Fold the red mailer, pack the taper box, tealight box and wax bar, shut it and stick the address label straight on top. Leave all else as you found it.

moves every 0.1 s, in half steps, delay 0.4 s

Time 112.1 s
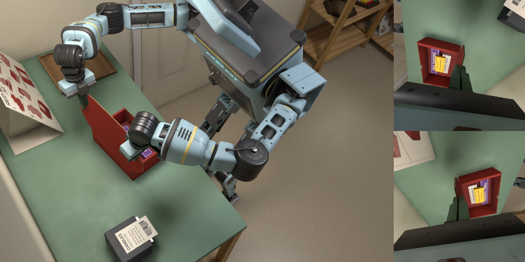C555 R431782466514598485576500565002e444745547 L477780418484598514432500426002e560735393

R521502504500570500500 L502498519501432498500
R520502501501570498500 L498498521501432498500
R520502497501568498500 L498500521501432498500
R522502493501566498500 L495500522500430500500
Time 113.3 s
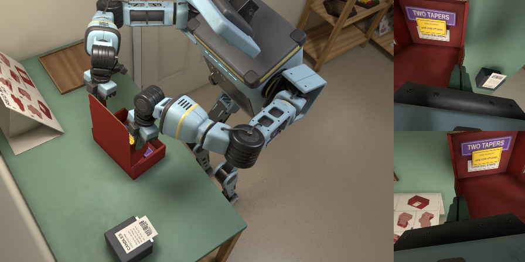C555 R441781466484597483574500433002e443745551 L479780428483597485564500423002e555726399

R530536524481492524500 L523528530467508530500
R532540525491492513500 L523532530464508531500
R533546523503492504500 L522538527464506531500
R529550522507492499500 L520542526465506529500
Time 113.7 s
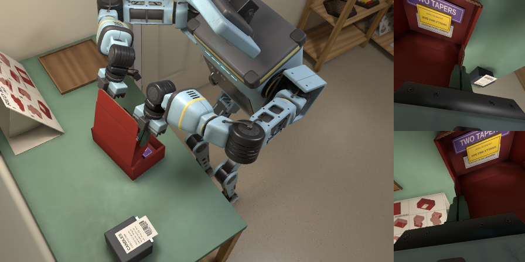C555 R446784470466589471563499423002e443747559 L482782433470590468575502433002e555722400

R525554517509492496500e504512502 L516546522468506528500e443532550
R521556513511494496500e502514501 L512548520469506527500
R516552508 L509544518473506522500
R511544505 L505540516479504519500e456540552
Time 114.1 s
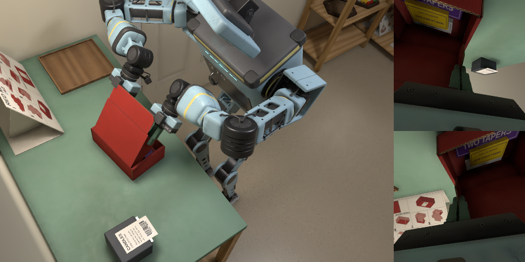C555 R452790475455578458566498425003e444753568 L487788438448567447572502431002e550722404

R509530500 L501528512489504508500e473520536
hold
R503510495
L496510507503504495500
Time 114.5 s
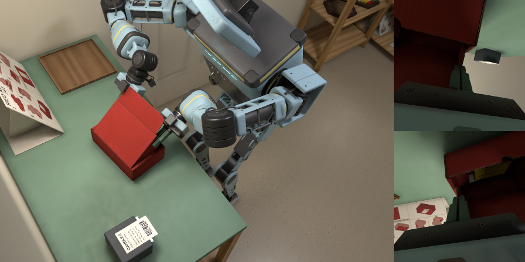C555 R455800479456578456569499428003e445757572 L491797441434537435571501429002e538730416

hold
hold
R503508495509502496522 L496510507503504495522
hold
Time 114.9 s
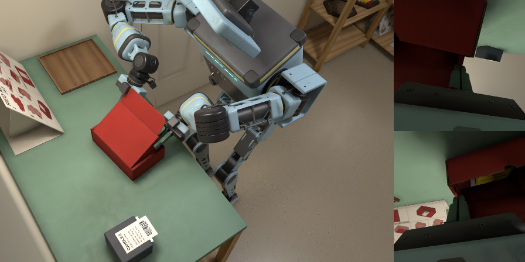C555 R456803480456578456570499428002e445759573 L492799441432529433570501429002e534733420

hold
hold
L502498501502500496500
R504494504501500498500 L506496505510498489500
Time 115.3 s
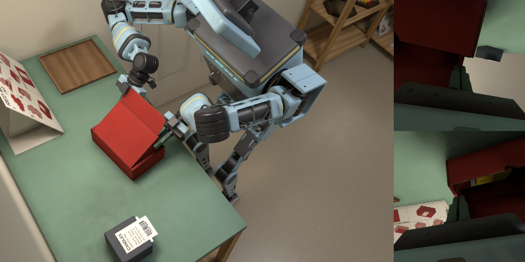C555 R457803480456579457570500428017e445759572 L492800442431529433570501428009e534734421

R510484507499502497500 L511492510521498481500
R516478517503502495500 L519488516526500475500
R524476528508498493540 L527486523531500469500
R523474543513490496540 L535480524538500461500e546466454
